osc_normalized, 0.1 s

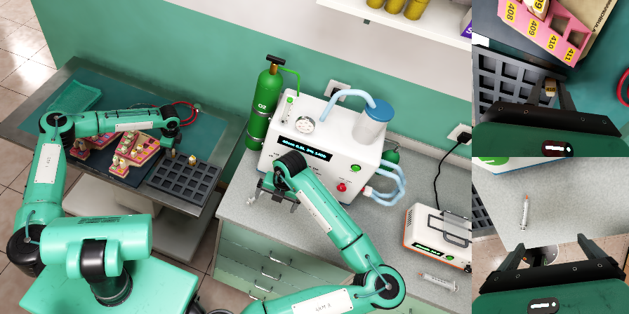R 512 -264 257, 0 0 -100, 0 -100 0, 110. L 684 206 46, 0 0 -100, 99 16 0, 34. Camera -79 -243 1248, 57 13 -81, 36 -93 11

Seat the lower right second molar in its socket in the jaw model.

[0.000, 0.000, 0.000, 0.000, 0.000, 0.000, -1.00, 0.003, 0.003, -0.001, -0.006, -0.002, 0.000, 0.66]
